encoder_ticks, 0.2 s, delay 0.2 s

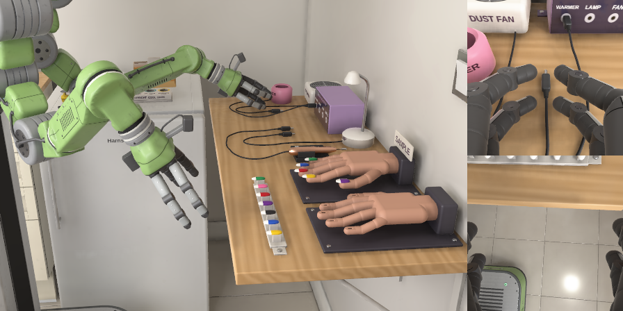R joints 52 -31 69 91 83 -140 103, 402 -420 88, 53 8 -85, 7 -100 -5, 126, tips 18 -74 147, 18 74 147, -18 74 147, -18 -74 147. L joints 13 -20 50 78 36 -58 83, 649 262 44, 87 -7 -49, -8 -100 0, 16, tips 18 16 146, 18 -16 146, -18 -16 147, -18 16 147. Torso joints 709. Base. Camera 386 -1358 578, 10 91 -40, 99 -10 0
2642,1696,2830,3078,2992,460,3217,126,18,-74,147,18,74,147,-18,74,147,-18,-74,147,2199,1820,2612,2936,2458,1388,2996,16,18,16,146,18,-16,146,-18,-16,147,-18,16,147,709,0,0,2048

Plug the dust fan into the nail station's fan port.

2641,1697,2830,3078,2992,460,3217,126,18,-74,147,18,74,147,-18,74,147,-18,-74,147,2188,1844,2604,2912,2438,1404,3007,16,18,16,147,18,-16,146,-18,-16,147,-18,16,147,709,0,0,2048
